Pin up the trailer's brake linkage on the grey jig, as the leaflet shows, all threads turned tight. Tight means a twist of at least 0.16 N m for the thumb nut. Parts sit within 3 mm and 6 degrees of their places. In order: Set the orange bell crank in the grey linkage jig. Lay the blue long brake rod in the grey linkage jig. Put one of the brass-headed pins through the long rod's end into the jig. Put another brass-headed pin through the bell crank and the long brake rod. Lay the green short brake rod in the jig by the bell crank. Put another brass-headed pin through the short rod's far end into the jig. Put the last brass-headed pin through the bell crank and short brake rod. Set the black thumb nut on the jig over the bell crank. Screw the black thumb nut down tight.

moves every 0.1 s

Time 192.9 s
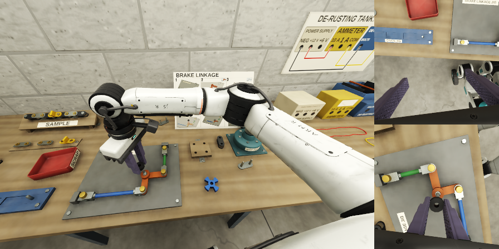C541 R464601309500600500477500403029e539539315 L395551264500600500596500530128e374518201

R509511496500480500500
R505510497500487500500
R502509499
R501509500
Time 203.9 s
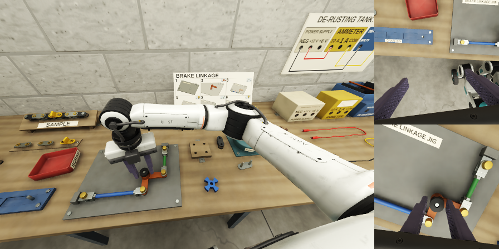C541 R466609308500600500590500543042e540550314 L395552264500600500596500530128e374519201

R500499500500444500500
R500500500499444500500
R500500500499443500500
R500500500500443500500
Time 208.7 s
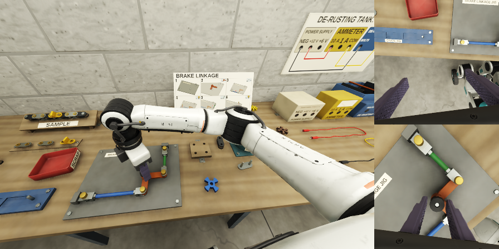C541 R466609308500600500573500432042e540554313 L395552264500600500596500530128e374519201

R501499500500444500500
R500500500500444500500
R500500500500444500500
R500500500500444500500
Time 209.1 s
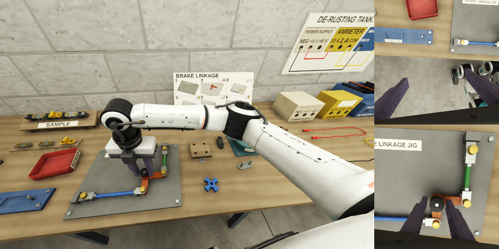C541 R466609308500600500599500510042e540551314 L395552264500600500596500530128e374519201

R500500500500444500500
R500500500500444500500
R500500500500445500500e501499500
R500500500500445500500
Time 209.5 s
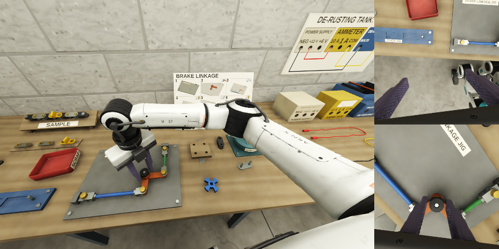C541 R466609308500600500559500581042e540549314 L395553264500600500596500530128e374519201

R500500500500444500500
R500500500500444500500
R500500500500444500500
R500500500500444500500
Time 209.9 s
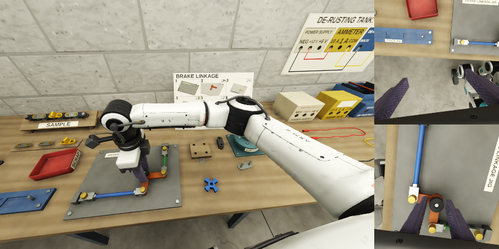C541 R466609308500600500478500597042e541547315 L395553264500600500596500530128e374519201

R500500500500444500500
R500500500499444500500
R500500500499445500500
R500500500500445500500
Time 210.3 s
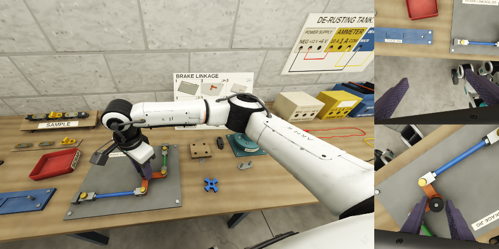C541 R466609308500600500413500548042e541545315 L395553264500600500596500530128e374519201

R500500500500444500500
R500499500500444500500
R500500500500444500500
R500500500500444500500
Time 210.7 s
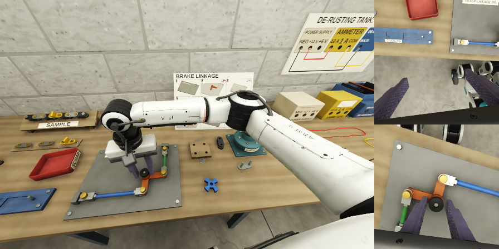C541 R466609308500600500406500466042e541543315 L395553264500600500596500530128e374519201

R500500500500444500500
R500500500500444500500
R500500500500448500460
R500500500500468500460
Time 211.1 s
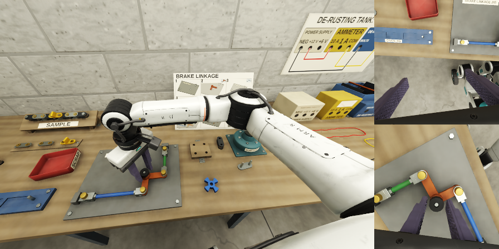C541 R466609308500600500457500410042e541542315 L395553264500600500596500530128e374519201

R500500500500489500460
hold
R500500500500500500471
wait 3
R500500500500523500500e501504500
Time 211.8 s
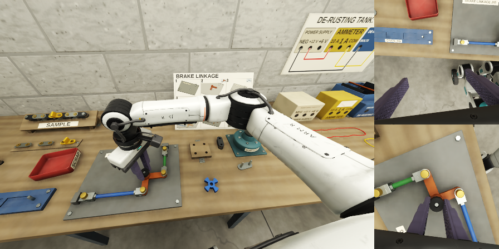C541 R466609308500600500460500408029e541542315 L395553264500600500596500530128e374519201

R500500500500547500500
R500500500500555500500
R500500500500556500500
R500500500500556500500
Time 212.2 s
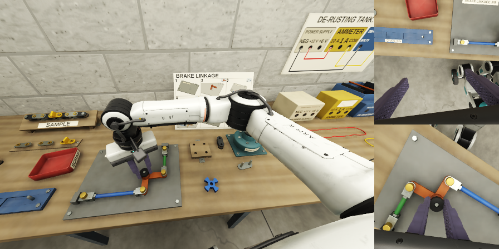C541 R466609308500600500408500462029e541543315 L395552264500600500596500530128e374519201

R500500499500556500500
R499500499500556500500
R499500499500556500500
R499500499500556500500
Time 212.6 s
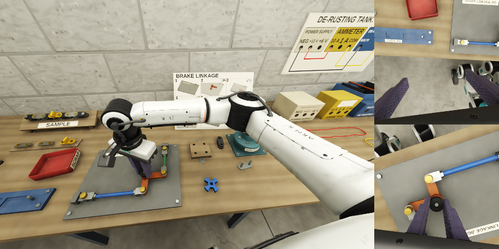C541 R466609308500600500410500544029e541544315 L395552264500600500596500530128e374519201

R499500499500556500500e499506499
R499500500500556500500
R499500500500555500500
R499500500500556500500
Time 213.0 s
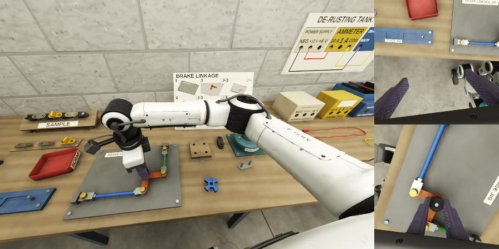C541 R466609308500600500473500596029e541546315 L395552264500600500596500530128e374519201

R499500500500556500500
R499500500500556500500
R499500500500556500500
R499500500500556500500
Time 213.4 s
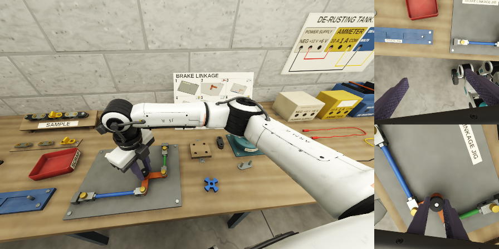C541 R466609308500600500554500584029e541548315 L395552264500600500596500530128e374519201

R499500500500556500500e499509498
R499500500500556500500
R499500500500556500500
R499500500500556500500
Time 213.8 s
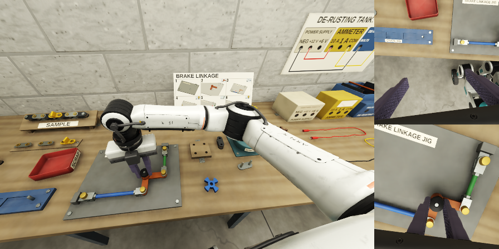C541 R466609308500600500599500515029e540551314 L395552264500600500596500530128e374519201

R499500500500556500500
R499500500500556500500
R499500500500556500500
R500500500500556500500
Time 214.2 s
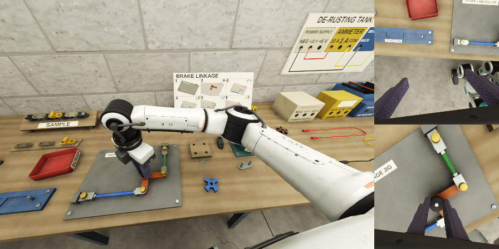C541 R466609308500600500577500436029e540554313 L395552264500600500596500530128e374519201

R500500500500552500513
R500500500500532500500
R500500500500511500500
hold
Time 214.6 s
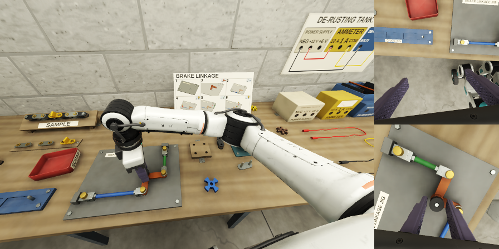C541 R466609308500600500537500407042e540556313 L395552264500600500596500530128e374519201

R500500500500496500500
R500500500500476500500
R500500500500455500500
R500500500500445500500
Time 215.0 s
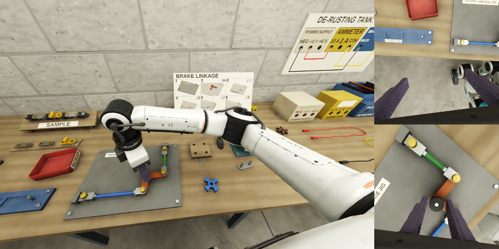C541 R466609308500600500566500425042e540554313 L395552264500600500596500530128e374519201

R500500500500444500500
R500500500500444500500
R500500500500443500500
R500500501500443500500
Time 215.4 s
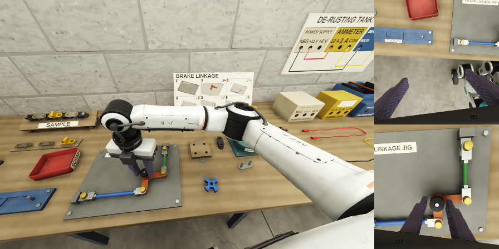C541 R466609308500600500600500501042e540551314 L395552264500600500596500530128e374519201

R500500501500444500500e502497501
R501500500500444500500
R500500499500443500500
R500500500500443500500
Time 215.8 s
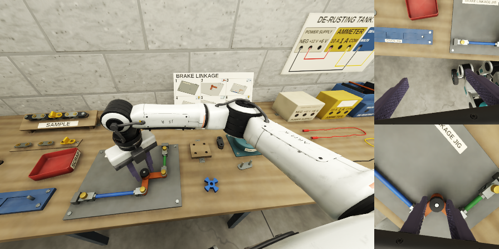C541 R466609308500600500565500576042e540549314 L395552264500600500596500530128e374519201

R500500500500443500500
R500500500500444500500
R500499500500444500500
R500500501500443500500
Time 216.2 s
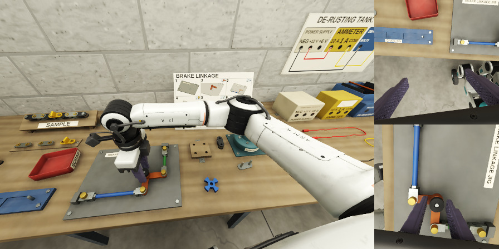C541 R466609308500600501485499599042e541546315 L395552264500600500596500530128e374519201

R500500500499443500500
R500500500499444500500
R500500500500444500500
R500500500500443500500
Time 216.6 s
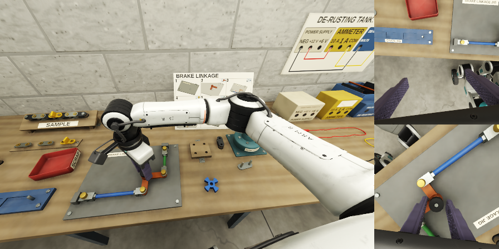C541 R466609308500600500415500553042e541545315 L395552264500600500596500530128e374519201

R500500500500443500500
R500500500500444500500
R500500500500448500460
R500500500500467500460
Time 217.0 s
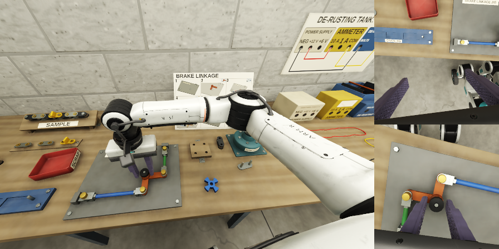C541 R466609308500600500404500473042e541543315 L395552264500600500596500530128e374519201

R500500500500488500460
hold
R499500500500500500470
hold
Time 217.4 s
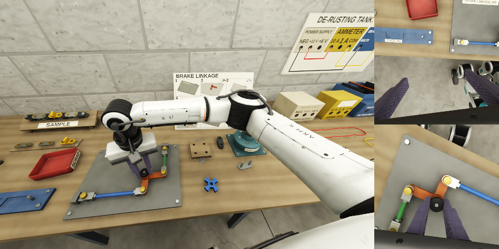C541 R466609308500600500407500463029e541543315 L395552264500600500596500530128e374519201

R499500500500504500500
R499500500500523500500
R499500500500544500500e499507499
R499500500500554500500
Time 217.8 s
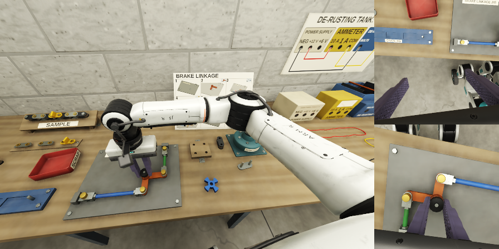C541 R466610308500600500400500496029e541544315 L395552264500600500596500530128e374519201

R499500500500556500500
R499500500500556500500
R499500500500555500500
R499500500500555500500
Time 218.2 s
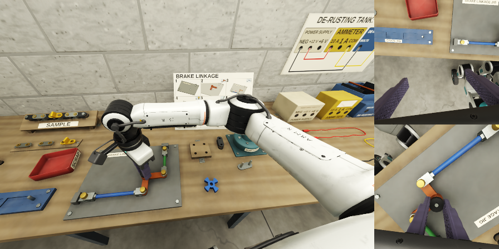C541 R466610308500600500430500571029e541546315 L395553264500600500596500530128e374519201

R499500500500555500500
R499500500500555500500
R499500500500555500500
R499500500500555500500
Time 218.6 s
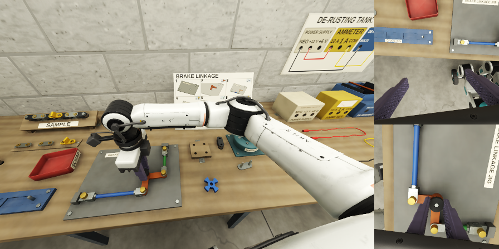C541 R466610308500600500506500600029e541548315 L395553264500600500596500530128e374519201

R499500500500555500500
R499500500500556500500
R499500500500556500500
R499500500500555500500
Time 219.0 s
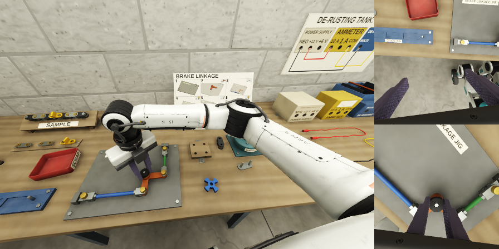C541 R466610308500600500578500562029e541549314 L395553264500600500596500530128e374519201

R499500500500555500500
R499500500500555500500
R499500500500555500500e499509498
R499500500500555500500
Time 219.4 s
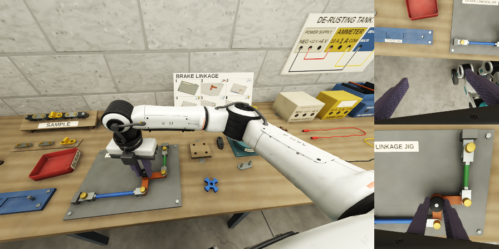C541 R466610308500600500599500484029e540552314 L395553264500600500596500530128e374519201

R499500500500553500500
R499500500500544500500
R499500500500534500500
R499500500500528500500
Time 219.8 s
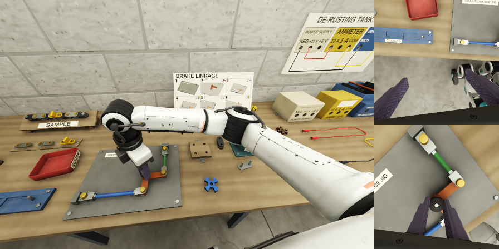C541 R466610308500600500568500427029e540554313 L395552264500600500596500530128e374519201

R499500500500524500500
R500500500500521500500
R500500501500518500500
R500500500500511500500
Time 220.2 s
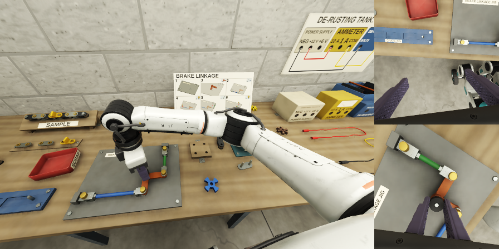C541 R466610308500600500545500411031e540555313 L395552264500600500596500530128e374519201

R500500500500505500500
hold
hold
R500500500500502500530
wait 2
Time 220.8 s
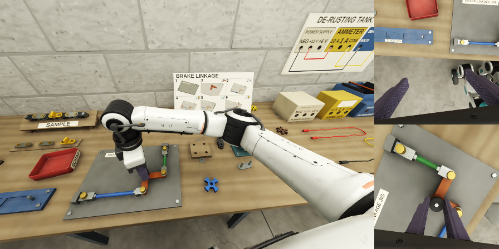C541 R466610308500600500542500409031e540556313 L395552264500600500596500530128e374519201

hold
hold
hold
R500492500
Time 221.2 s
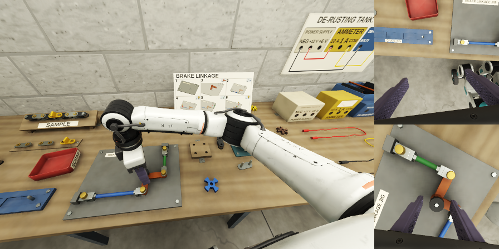C541 R466610308500600500540500409061e540556313 L395552264500600500596500530128e374519201

R500479500
R503467500500498500540e502473506
R509459501500496500540e508458509
R520459504500492500540e521451511
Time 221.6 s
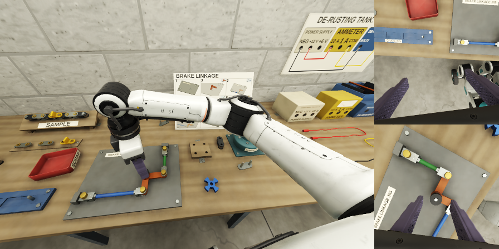C541 R468597308500600500543500410061e541545315 L395553264500600500596500530128e374519201

R533466506500486500540e535455510
R542473507499482500540e542465507
R545476507499481500538e546473504
R540481506500483499500e540479501
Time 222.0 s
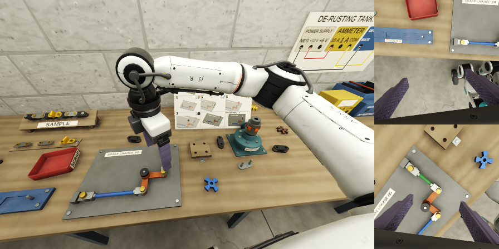C541 R484583311499600500564501423115e559528318 L395552264500600500596500530128e374519201

R530487505500488499500e529486499
R518493503499493499500e516495499
Re506500500
hold
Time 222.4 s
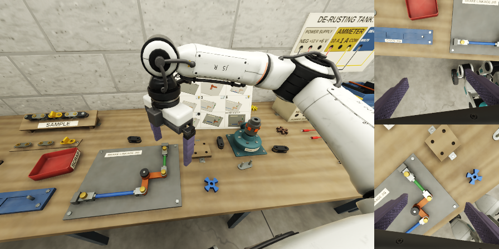C541 R493579312500600500573500431128e567525318 L395552264500600500596500530128e374519201

R500501500500500500500
hold
hold
hold
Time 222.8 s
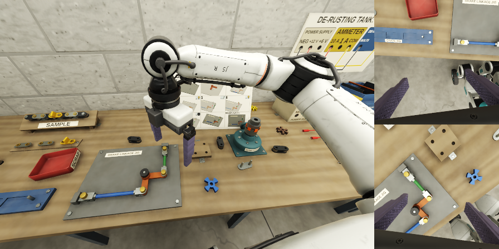C541 R493580312500600500573500432128e567525318 L395552264500600500596500530128e374519201

hold
hold
hold
hold
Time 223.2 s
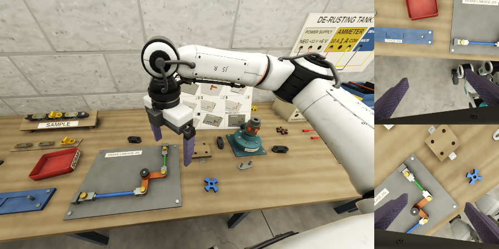C541 R493580312500600500573500432128e567525318 L395552264500600500596500530128e374519201

hold
hold
hold
hold
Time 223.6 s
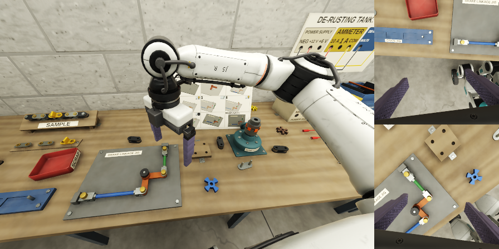C541 R493580312500600500573500431128e567525318 L395552264500600500596500530128e374519201

done
